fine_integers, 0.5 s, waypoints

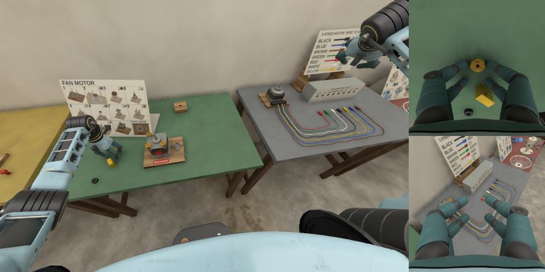R 523 -609 1240, 47 -67 -57, -82 -58 0, 28, tips 18 -22 131, 19 22 131, -19 22 131, -19 -23 131. L 555 386 838, 0 0 -100, -25 -97 0, 33, tips 19 24 131, 19 -24 131, -19 -24 131, -19 24 131. Base. Camera 127 -14 1445, 60 -10 -79, -17 -99 0
52260,-60885,123951,21851,-11327,11401,2821,1835,-2212,13084,1857,2229,13125,-1857,2222,13063,-1857,-2256,13084,55491,38639,83794,31165,-3935,37,3259,1857,2431,13080,1857,-2448,13099,-1857,-2443,13098,-1857,2438,13120,0,0,0

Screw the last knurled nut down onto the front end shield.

52287,-60923,123922,21853,-11325,11397,2794,1831,-2228,13088,1857,2222,13130,-1857,2255,13070,-1857,-2183,13071,55502,38671,83782,31159,-3944,126,2252,1857,1872,13080,1857,-1948,13099,-1857,-1853,13099,-1857,1821,13120,-7,32,3
